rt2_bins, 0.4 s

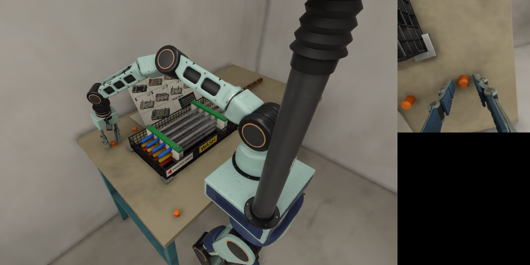R 679 213 33, 14 0 -99, -1 100 0, 44. Base. Camera -178 450 752, 55 -52 -65, -70 -71 -1

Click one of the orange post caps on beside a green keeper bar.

0 128 128 123 128 128 128 174 128 128 128
